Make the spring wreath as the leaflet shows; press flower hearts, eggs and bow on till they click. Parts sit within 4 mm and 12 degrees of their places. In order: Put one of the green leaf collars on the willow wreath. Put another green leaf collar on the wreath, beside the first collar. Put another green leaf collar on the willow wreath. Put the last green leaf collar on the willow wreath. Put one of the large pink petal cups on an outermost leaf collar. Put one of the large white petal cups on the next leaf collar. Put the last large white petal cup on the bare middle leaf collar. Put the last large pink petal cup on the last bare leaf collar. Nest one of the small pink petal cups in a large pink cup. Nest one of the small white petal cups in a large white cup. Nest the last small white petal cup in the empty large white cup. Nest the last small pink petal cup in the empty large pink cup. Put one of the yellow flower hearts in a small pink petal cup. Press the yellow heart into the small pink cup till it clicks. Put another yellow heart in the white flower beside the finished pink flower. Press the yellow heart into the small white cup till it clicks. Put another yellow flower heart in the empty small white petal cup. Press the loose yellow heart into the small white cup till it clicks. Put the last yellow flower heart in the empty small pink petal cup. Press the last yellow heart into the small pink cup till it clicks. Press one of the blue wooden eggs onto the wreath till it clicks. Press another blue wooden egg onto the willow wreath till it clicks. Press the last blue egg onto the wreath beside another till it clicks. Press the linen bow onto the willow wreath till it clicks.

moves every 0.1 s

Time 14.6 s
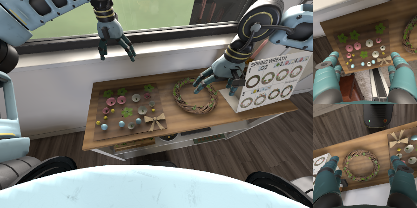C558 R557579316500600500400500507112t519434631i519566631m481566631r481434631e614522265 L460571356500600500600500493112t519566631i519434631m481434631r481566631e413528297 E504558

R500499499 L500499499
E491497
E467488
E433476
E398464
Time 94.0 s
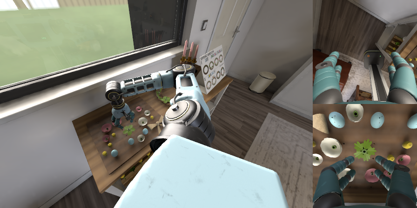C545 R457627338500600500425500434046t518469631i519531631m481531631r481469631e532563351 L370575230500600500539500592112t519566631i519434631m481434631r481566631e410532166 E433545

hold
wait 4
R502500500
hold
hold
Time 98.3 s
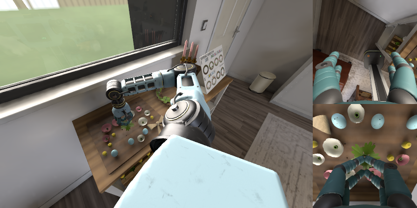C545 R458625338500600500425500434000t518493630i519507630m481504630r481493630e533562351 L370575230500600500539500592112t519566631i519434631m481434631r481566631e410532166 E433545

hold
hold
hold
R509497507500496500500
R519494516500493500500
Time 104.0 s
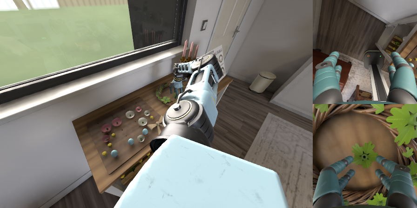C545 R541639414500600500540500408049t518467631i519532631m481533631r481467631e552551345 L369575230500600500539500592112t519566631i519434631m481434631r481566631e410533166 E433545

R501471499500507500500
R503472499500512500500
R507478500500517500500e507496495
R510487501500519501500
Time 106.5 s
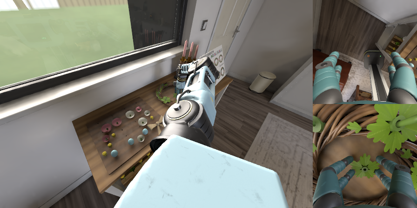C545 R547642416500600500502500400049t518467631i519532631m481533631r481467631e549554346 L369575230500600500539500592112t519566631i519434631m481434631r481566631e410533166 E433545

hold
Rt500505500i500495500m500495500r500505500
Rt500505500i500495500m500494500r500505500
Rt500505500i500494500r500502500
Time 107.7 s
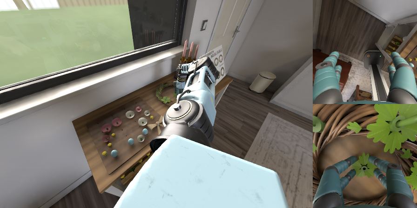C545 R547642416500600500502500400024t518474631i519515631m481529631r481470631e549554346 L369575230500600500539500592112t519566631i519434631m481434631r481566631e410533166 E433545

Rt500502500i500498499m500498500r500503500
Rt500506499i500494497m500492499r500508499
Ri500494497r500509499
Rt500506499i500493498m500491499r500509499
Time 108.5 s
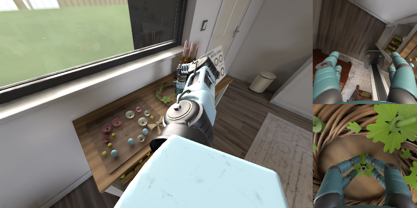C545 R547642416500600500502500400009t519483630i519508630m481523630r481473631e549554346 L369575230500600500539500592112t519566631i519434631m481434631r481566631e410533166 E433545

R500491499
R500480499
R500467498500501500500
R500462498
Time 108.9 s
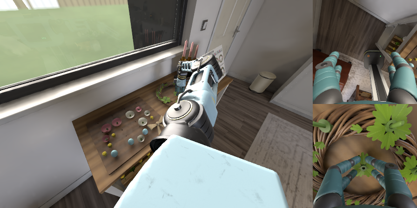C545 R547635416500600500502500400009t519483630i519508629m481523630r481473631e552552345 L369575230500600500539500592112t519566631i519434631m481434631r481566631e410533166 E433545

R501464498
R501474498m500490497
R501485499
R500493499t500502499i500494497m500492498r500511497
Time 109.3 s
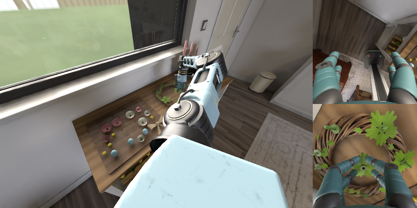C545 R547628416500600500501500400009t519483630i519508629m481523630r481473631e555548343 L369575230500600500539500592112t519566631i519434631m481434631r481566631e410533166 E433545

Rt500500499i500496498m500494499r500509498
hold
hold
Rt500501500 L508500490
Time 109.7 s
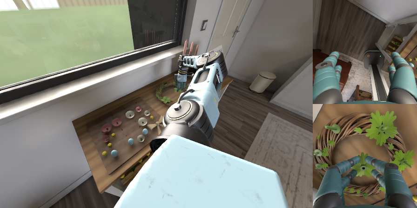C545 R547627416500600500501500400009t519483629i519508629m481523631r481473631e555548343 L369575230500600500539500592112t519566631i519434631m481434631r481566631e410533166 E433545

L515500480
Rm500494498 L527499466
L535499455
L542499447
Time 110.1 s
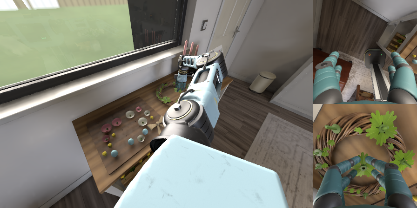C545 R547627416500600500501500400009t519483629i519508629m481523630r481473631e555548343 L377575220499600500539500592112t519566631i519434631m481434631r481566631e412533155 E433545

L544499444
L545500444
L545500444
L545500444
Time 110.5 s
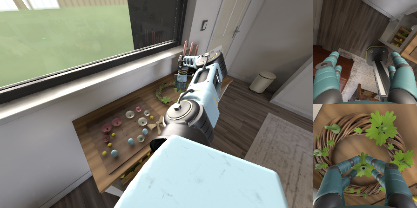C545 R547627416500600500501500400009t519483629i519508629m481523630r481473631e554549343 L391575203499600501539500592112t519566631i519434631m481434631r481566631e420537136 E433545

L544500445
L538500451
L531500461
L520500475
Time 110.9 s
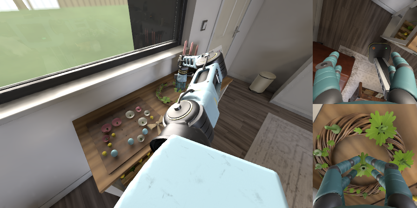C545 R547627416500600500501500400009t519483629i519508629m481523630r481473631e554549344 L402575189499600501539500592112t519566631i519434631m481434631r481566631e431544123 E433545

hold
hold
hold
hold
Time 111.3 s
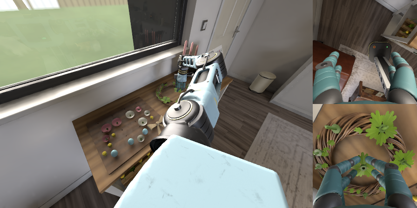C545 R547627416500600500501500400009t519483629i519508629m481523630r481473631e554549343 L404575187500600500539500592112t519566631i519434631m481434631r481566631e433545121 E433545

hold
L501500498
hold
L501500497
L501500496
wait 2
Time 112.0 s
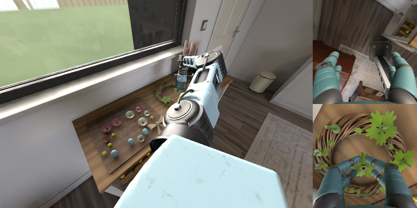C545 R547627416500600500501500400009t519483629i519508629m481523630r481473631e554549343 L404575186500600500539500592112t519566631i519434631m481434631r481566631e434545120 E433545

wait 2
R500499498
R499499498 B500499500
R498499497 B499498499
R496499496 B498497499
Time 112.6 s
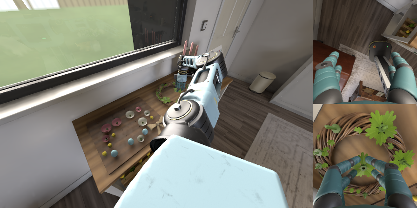C545 R547627416500600500501500400009t519483629i519508629m481523630r481473631e555548344 L404575186500600500539500592112t519566631i519434631m481434631r481566631e434545120 E433545

R495499495 B498495499
R494499494500499500500 B498494499
R491500494 B497493498
R490500493 B497492498
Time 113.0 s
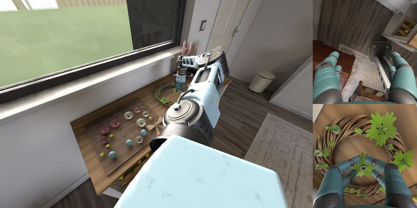C545 R545627414500600500502500400009t519483629i519508629m481523630r481473631e555547343 L404575186500600500539500592112t519566631i519434631m481434631r481566631e434545120 E433545

R489499491e506499496 B496491498
R487499490 B496490498
R485499489500499501500 B495489498
R484499488 B495488497
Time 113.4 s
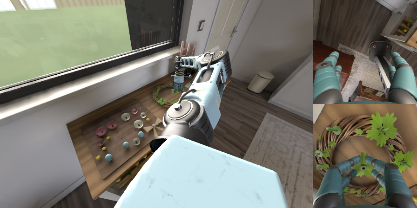C545 R541627412500600500502500400009t519483629i519508629m481523630r481473631e557546342 L404575186500600500539500592112t519566631i519434631m481434631r481566631e434545121 E433545

R483499488 B495487497
R483499487 B495487497
R481499486500499500500 B495486497
R480499485 B494485496
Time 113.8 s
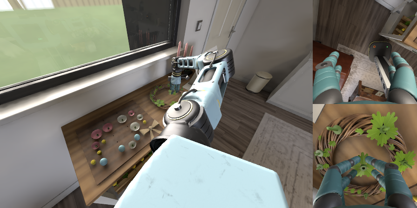C545 R535627408500600500503500400009t519483629i519508629m481523630r481473631e559545340 L404575186500600500539500592112t519566631i519434631m481434631r481566631e434545120 E433545

R480499484500499500500 B494485496
R479500484499499501500 B493484496
R478500483 B493484496
R478499483499499500500 B493483496
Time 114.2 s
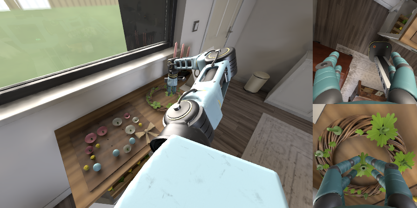C545 R528627403500600500504500400009t519483629i519508629m481523630r481473631e559543340 L404575186500600500539500592112t519566631i519434631m481434631r481566631e434545121 E433545

R477499484500499500500 B493484496
R477499483500498500500 B493483496
R477499483 B493483496
R478499482 B494483496
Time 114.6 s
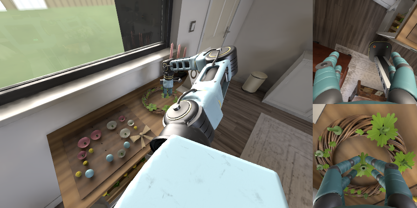C545 R521627398500600500506500400009t519483629i519508629m481523630r481473631e559542340 L404575186500600500539500592112t519566631i519434631m481434631r481566631e434545121 E433545

R478499483 B494484497
R478499483500499501500 B494484497
R478499483 B493484496
R480499483 B493485496
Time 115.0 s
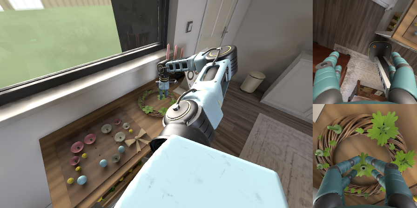C545 R514627393500600500507500400009t519483629i519508629m481523630r481473631e559542340 L404575186500600500539500592112t519566631i519434631m481434631r481566631e434545120 E433545

R480499484499499500500 B494485496
R481499484e499506502 B494486497
R481500485500499500500e497504503 L500500499 B494486497
R482500486500499500500e498504502 B495487497
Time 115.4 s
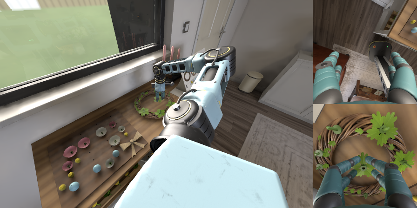C545 R507627389500600500507500400009t519483629i519508629m481523630r481473631e559543340 L404575186500600500539500592112t519566631i519434631m481434631r481566631e434545120 E433545

R484499486 B496488497
R485499487 B496489497
R486499488500499501500 B495489498
R487499489 B496490498
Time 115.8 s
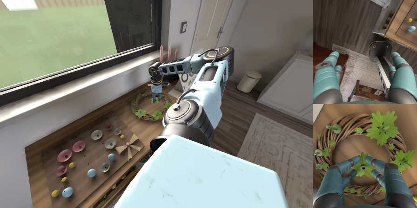C545 R502627385500600500508500400009t519483629i519508629m481523630r481473631e558543341 L404575186500600500539500592112t519566631i519434631m481434631r481566631e434545121 E433545

R489499491 B496492498
R490499492 B497493498
R491499492500499500500 B498494498
R493499493 B498495499
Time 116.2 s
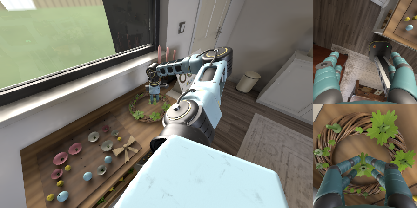C545 R498627382500600500509500400009t519483629i519508629m481523630r481473631e557544341 L404575186500600500539500592112t519566631i519434631m481434631r481566631e433545121 E433545

R495499495 B498496499
R497499496
R499499497
hold
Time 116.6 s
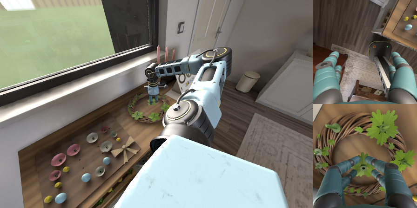C545 R497627381500600500510500400009t519483629i519508629m481523630r481473631e556544341 L404575186500600500539500592112t519566631i519434631m481434631r481566631e433545120 E433545

R499499498
hold
hold
R502498500500501500500
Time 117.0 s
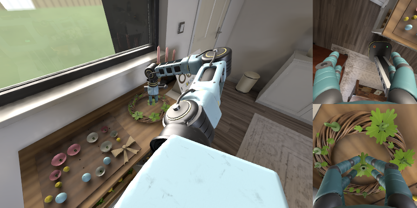C545 R497627381500600500510500400009t519483629i519508629m481523630r481473631e557544342 L404575186500600500539500592112t519566631i519434631m481434631r481566631e434545120 E433545

R503493503500505500500
R506486507500510500500
R509480512500516500500
R512477516500520500500
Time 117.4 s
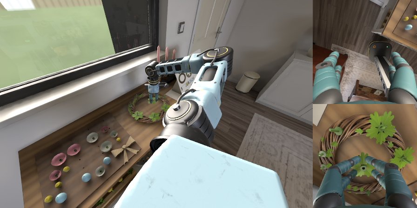C545 R498624383500600500501500400009t519483629i519508629m481523630r481473631e557543341 L404575186500600500539500592112t519566631i519434631m481434631r481566631e434545120 E433545

R514480520500522500500
R516485523500522500500
R518492526500522500500
R519496527500522500500
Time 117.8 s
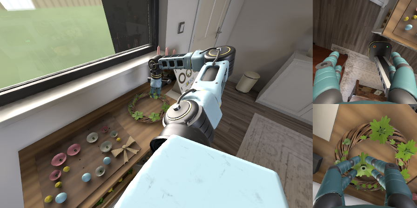C545 R503618390500600500477500403009t519483629i519508629m481523630r481473631e558542341 L404575186500600500539500592112t519566631i519434631m481434631r481566631e434545121 E433545

R520498528500523500500
R520499527501522499500i500495498m500493498r500510498
R517499523501518499500
R513499518501513499500t500502500i500494498m500492498r500511498
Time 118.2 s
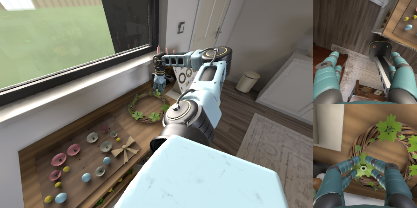C545 R509618399500600500455500411009t519483629i519508629m481523630r481473631e556543342 L404575186500600500539500592112t519566631i519434631m481434631r481566631e434545120 E433545

R509499511t500502499i500493497m500491497r500512497
Rm500491498
hold
Rt500501500i500495498m500493498r500510498
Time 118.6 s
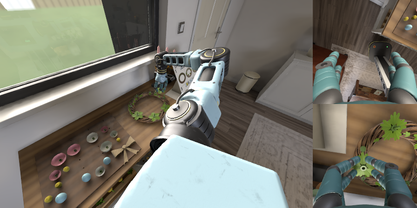C545 R511618402500600500449500414009t519483629i519508629m481523630r481473631e555544342 L404575186500600500539500592112t519566631i519434631m481434631r481566631e434545120 E433545

Ri500496498m500494498r500509498
R500499499
R505500497
R514502492
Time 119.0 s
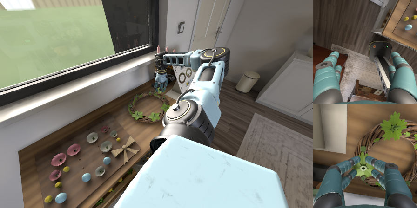C545 R511618402500600500449500414009t519483630i519508629m481523630r481473631e555544342 L404575186500600500539500592112t519566631i519434631m481434631r481566631e434545120 E433545

R521506489
R523509488
R518511491
R511511494
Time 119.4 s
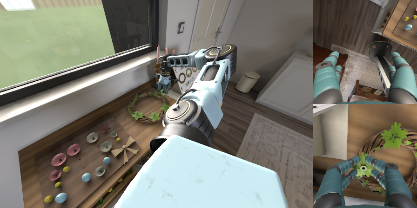C545 R517621399500600500449500414009t519483630i519508629m481523630r481473631e559541340 L404575186500600500539500592112t519566631i519434631m481434631r481566631e433545121 E433545

R505510498
R502510499
R501508499
hold
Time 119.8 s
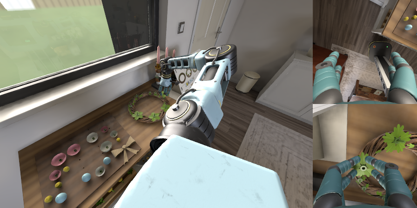C545 R518624398500600500449500414009t519483630i519508629m481523630r481473631e559541340 L404575186500600500539500592112t519566631i519434631m481434631r481566631e434545120 E433545

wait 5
R502499499
hold
hold
hold
hold
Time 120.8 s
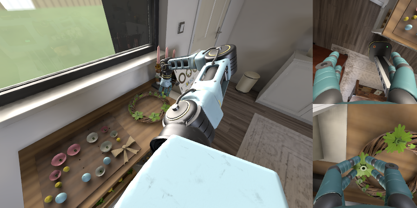C545 R518625398500600500449500414009t519483630i519508629m481523630r481473631e559541340 L404575186500600500539500592112t519566631i519434631m481434631r481566631e434545120 E433545

R501505499e500505501
R501511499
R501516499
R501517500
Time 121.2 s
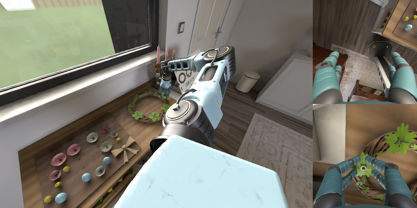C545 R519628398500600500449500414009t519483630i519508629m481523630r481473631e558543340 L404575186500600500539500592112t519566631i519434631m481434631r481566631e434545121 E433545

R500515500
R500511499
R500506499
hold
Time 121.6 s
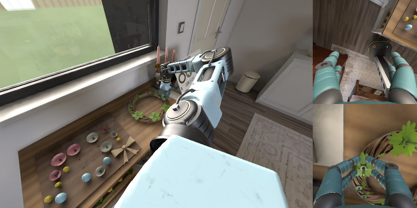C545 R518632398500600500449500414009t519483630i519508629m481523630r481473631e557544341 L404575186500600500539500592112t519566631i519434631m481434631r481566631e434545120 E433545

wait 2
R501500499
hold
Rt500499500i500499499m500496499r500507498
Rt500491501i500511501m500503500r500500499
Rt500482502i500525502m500512501r500492500
Rt500481502i500529502m500514501r500489501
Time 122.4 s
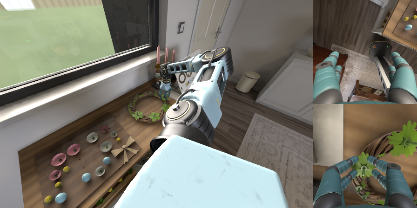C545 R518632398500600500449500414025t519475631i519517630m481526630r481473630e557544341 L404575186500600500539500592112t519566631i519434631m481434631r481566631e434545121 E433545

R500499499m500514501r500488501
Rt500494500m500507500r500493500
Rr500497500
hold
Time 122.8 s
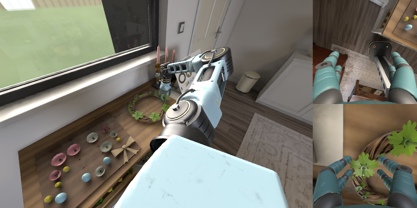C545 R518632398500600500449500414059t519462631i519538631m481538631r481462631e557544341 L404575186500600500539500592112t519566631i519434631m481434631r481566631e434545121 E433545

hold
R501498499
R501491499
R501480499
R498465497500499501500
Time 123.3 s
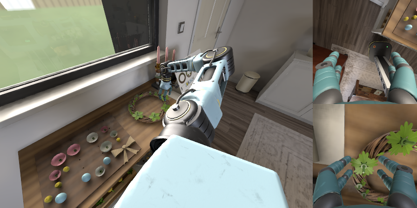C545 R518629398500600500449500414060t519462631i519538631m481538631r481462631e558543341 L404575186500600500539500592112t519566631i519434631m481434631r481566631e434545120 E433545

R494450493500497501500
R482448484500495500500
R468457472500492500500e506492494
R454473461500490500500e501499499
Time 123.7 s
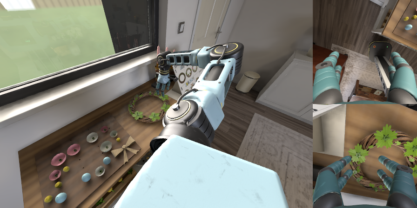C545 R512614393500600501454501411060t519462631i519538631m481538631r481462631e561539338 L404575186500600500539500592112t519566631i519434631m481434631r481566631e433545121 E433545

R445487455499489500500
R442496452499488500500
R441500451499488500500
R441501450499488500500
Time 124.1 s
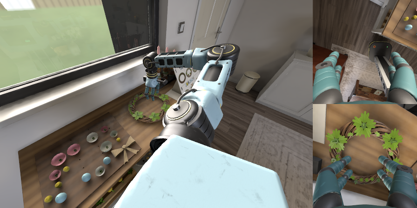C545 R496612381501600501465501406060t519462631i519538631m481538631r481462631e559540340 L404575186500600500539500592112t519566631i519434631m481434631r481566631e434545121 E433545

R440501450499488501500
R441502450499489501500
R441502450500489501500
R441502450500489501500
